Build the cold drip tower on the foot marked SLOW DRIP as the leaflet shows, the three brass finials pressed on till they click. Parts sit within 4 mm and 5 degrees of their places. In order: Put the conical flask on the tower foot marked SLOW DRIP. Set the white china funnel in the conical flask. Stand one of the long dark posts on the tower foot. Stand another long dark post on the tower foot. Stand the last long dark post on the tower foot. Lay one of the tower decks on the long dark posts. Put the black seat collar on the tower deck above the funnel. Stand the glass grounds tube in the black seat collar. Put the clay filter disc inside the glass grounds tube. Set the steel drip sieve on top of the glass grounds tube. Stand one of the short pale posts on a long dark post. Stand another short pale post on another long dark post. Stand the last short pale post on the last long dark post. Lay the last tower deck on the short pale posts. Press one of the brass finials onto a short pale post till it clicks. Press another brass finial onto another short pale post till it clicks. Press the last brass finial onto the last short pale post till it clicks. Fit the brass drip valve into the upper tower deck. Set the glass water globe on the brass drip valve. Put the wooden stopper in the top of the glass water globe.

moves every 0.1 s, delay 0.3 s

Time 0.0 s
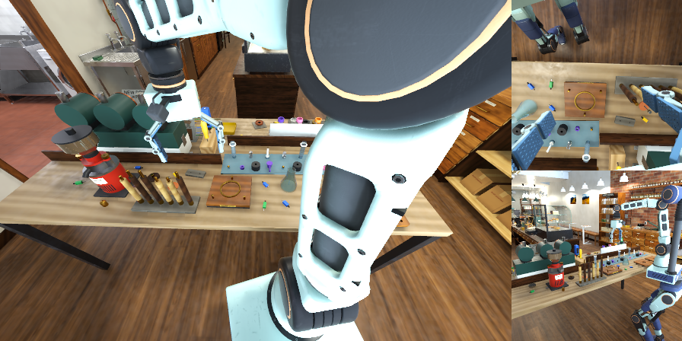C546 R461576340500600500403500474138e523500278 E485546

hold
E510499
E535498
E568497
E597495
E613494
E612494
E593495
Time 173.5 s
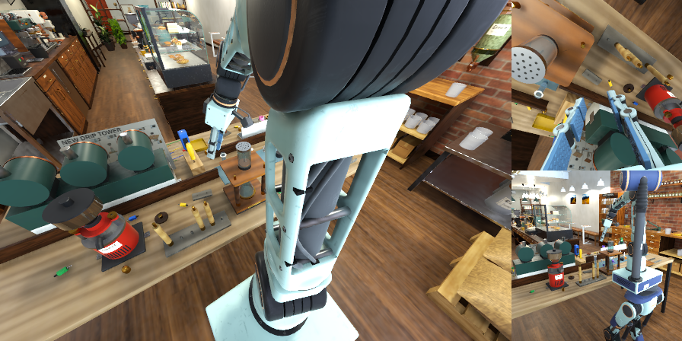C544 R467592367470595507477500403040e515500281 E468545

R487542473499492490500
R489541474500493491500
R492534478500495492500
R495524485500496494500e492505514
R497514491
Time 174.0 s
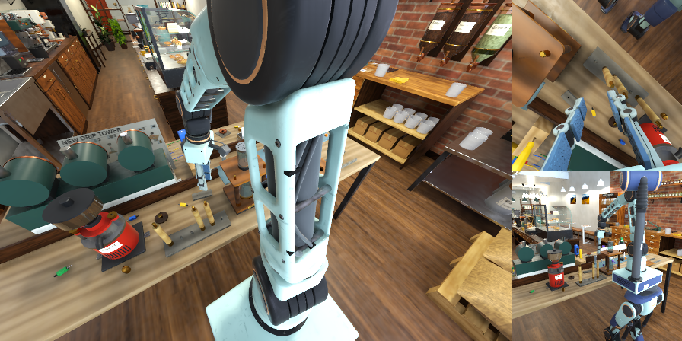C544 R458615351491600500494500400040e509501288 E468545

R499505497500499499500
hold
hold
hold
hold
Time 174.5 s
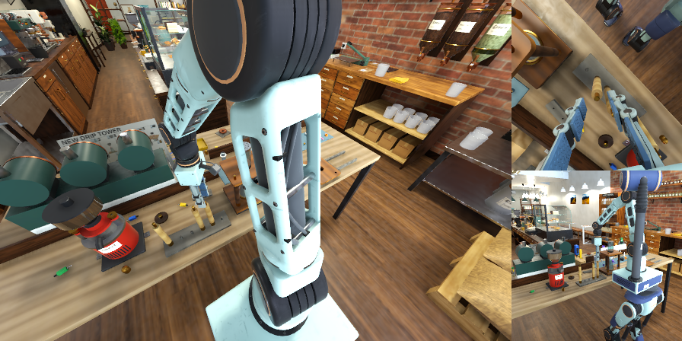C544 R456626343501600500501500400040e505503294 E468545

R501508500
R502518499499501501500
R502525499
R501528500
R500524500
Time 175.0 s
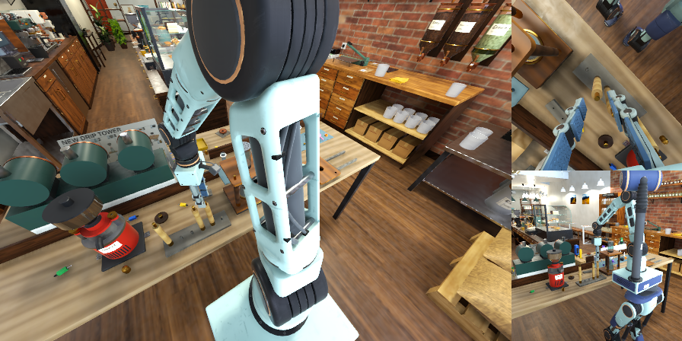C544 R456628344501600500501500400040e505503295 E468545

R500517499
R501508499
R500502500
hold
R500500500500500500470
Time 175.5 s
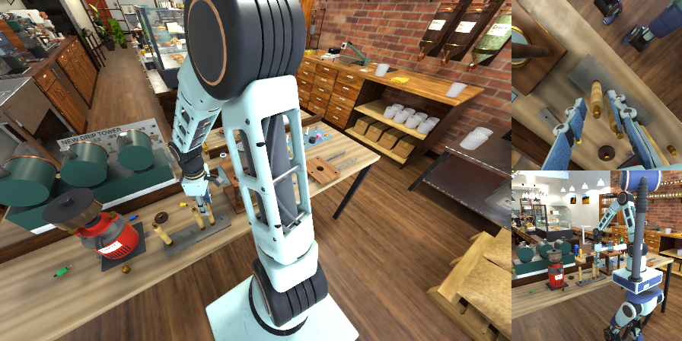C544 R456640343500600499500499400040e501506302 E468545

hold
hold
hold
hold
hold
R500499500
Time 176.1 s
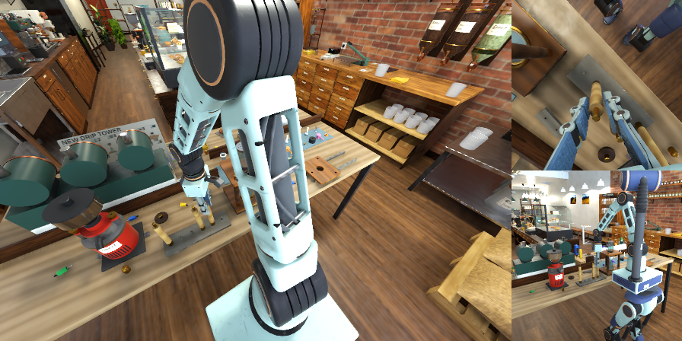C544 R456641343500600499500499400021e501507303 E468545

R500494500
R500488500
R500484500
R500482500
R500482500
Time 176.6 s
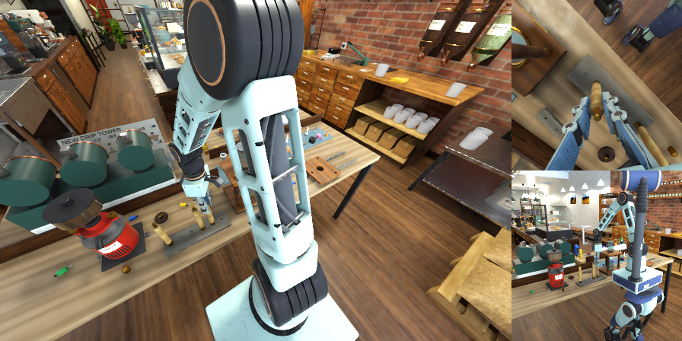C544 R457640343500600499500499400021e501506302 E468545

R500485500
R500491500
hold
hold
hold
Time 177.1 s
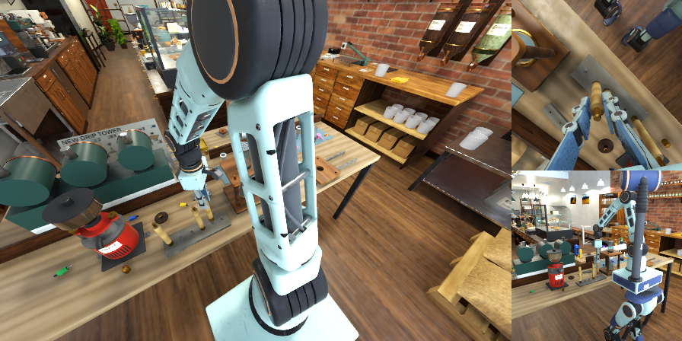C544 R457631343500600499500499400021e504504297 E468545

hold
R500492505500501500500
R500483510500503500500
R500472516500506500500
R500462522500508500500
R500456526500509500500
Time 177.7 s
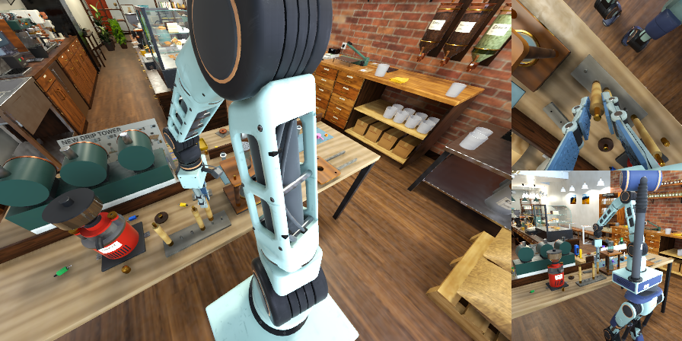C544 R456629344500600500499500400021e505504296 E468545

R501455528500510500500
R503454530501511500500
R505456531501511500500
R508458533500512500500
R511462535500513500500
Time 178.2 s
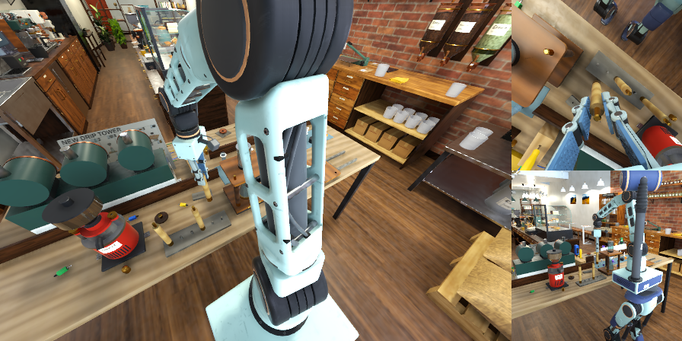C544 R457608356500600499484499401021e507503294 E468545

R517465538500515500500
R522471539500516500500
R527479541501517500500
R531490540501517500500
R534499538501516500500
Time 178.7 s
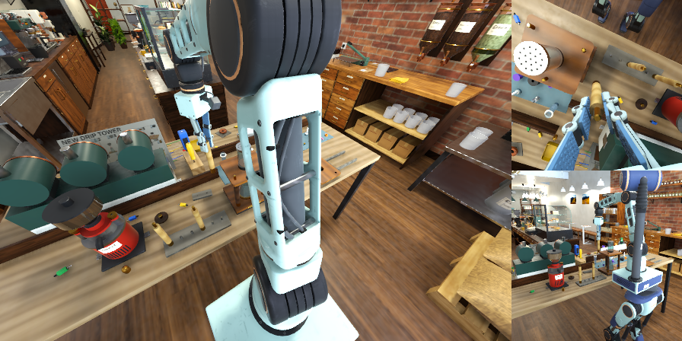C544 R462586375500600499461499408021e507505300 E468545

R534506533500514500500
R527508524500511499500
R517507514501507499500
R507503506
R502501501
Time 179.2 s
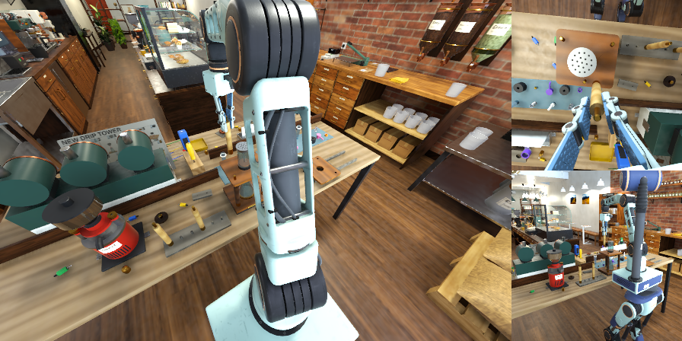C544 R479581396499600499434499424021e508510313 E468545

R500500500500500500500
hold
R500500499
R500502499
R500504499
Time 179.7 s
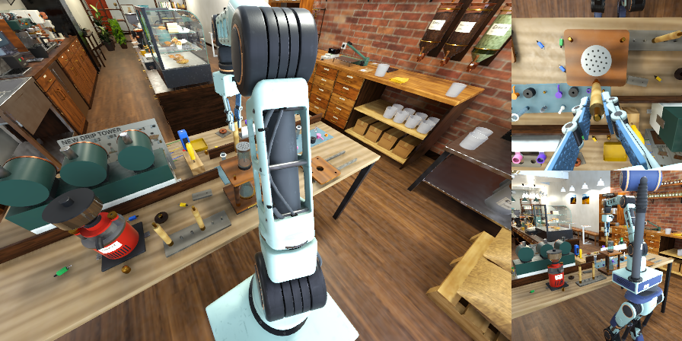C544 R484583400500600500430500429021e508511315 E468545

R501505498
R501504498
R500504499
R500505500
R500505500
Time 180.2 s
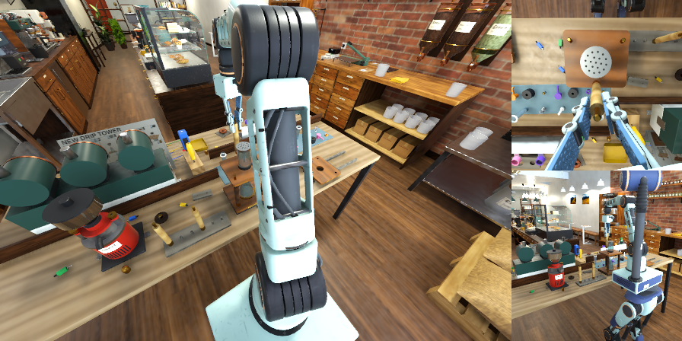C544 R484585399500600500430500429021e509511314 E468545

R500505500
R500505500
R500505500
R500505500
R500505500
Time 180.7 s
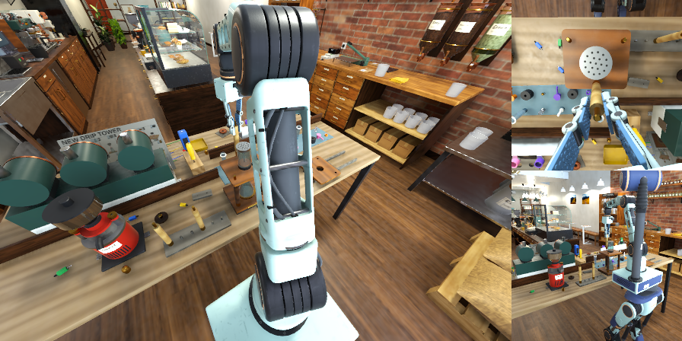C544 R484588399500600500430500429021e509511314 E468545

R500504500
R500504500
R500505500
R500505500
hold
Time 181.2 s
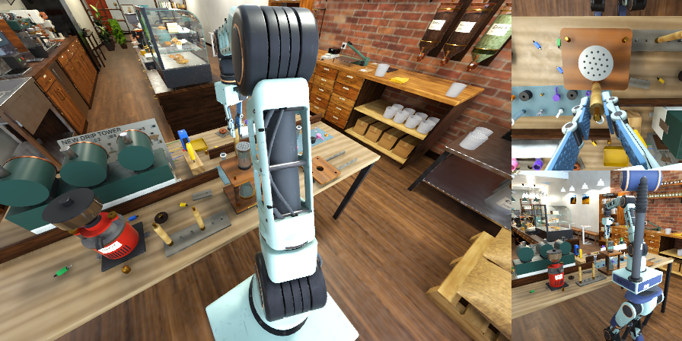C544 R484591399500600500430500429021e509511315 E468545

R500501499
hold
hold
R500501500500500500513
hold
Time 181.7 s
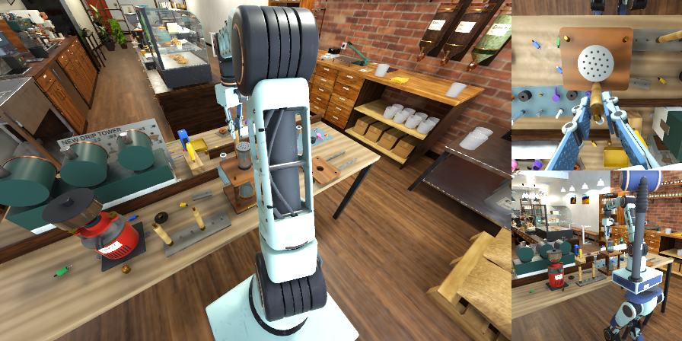C544 R484592399500600500430500429021e509511315 E468545

hold
hold
R500499500
R500493500
R500484500
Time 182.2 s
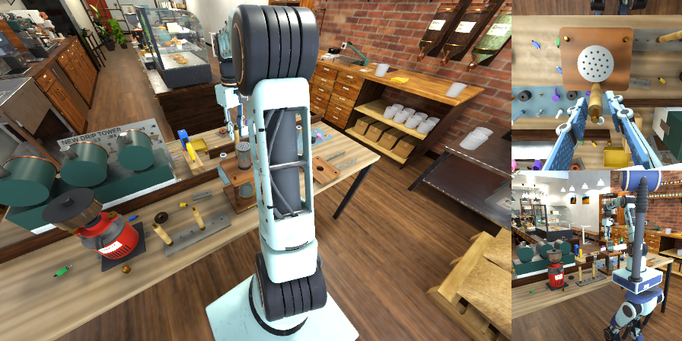C544 R484592399500600501430500429034e509511314 E468545

R499471499
R497461496500501500506
R492459486500504500500
R485465475499508500500
R479484466499510500500
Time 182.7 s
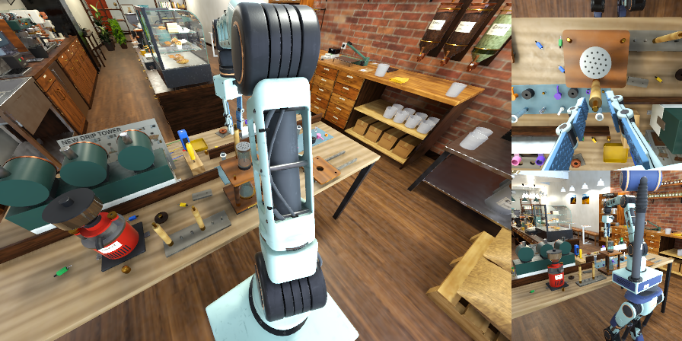C544 R484583398500600501430500429034e509510314 E468545

R476506462500512500500
R477522462500512500500
R477530463499511500500
R478535465499511500500
R479537465499511500500
